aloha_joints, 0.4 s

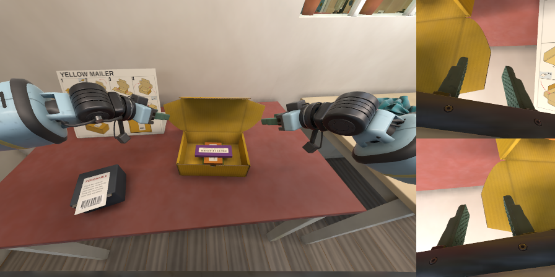R joints 87 57 -50 118 56 -61 29, 595 -222 189, 70 36 -61, -46 89 0, 50. L joints 126 54 -98 111 -117 41 -141, 622 176 191, 66 -42 -62, 54 84 0, 50. Torso joints 370. Base. Head 0 46. Camera 207 0 493, 69 0 -72, 0 -100 0
[2.196, 0.938, -1.710, 1.932, -2.047, 0.710, -2.462, 0.46, 1.519, 0.988, -0.880, 2.058, 0.976, -1.060, 0.503, 0.46, 0.370, 0.000, 0.000, 0.000, 0.002, 0.803]

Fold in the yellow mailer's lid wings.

[2.125, 0.849, -1.710, 1.843, -2.153, 0.689, -2.390, 0.31, 1.536, 0.873, -0.944, 1.892, 0.953, -0.993, 0.418, 0.31, 0.369, 0.000, 0.000, 0.000, -0.001, 0.803]
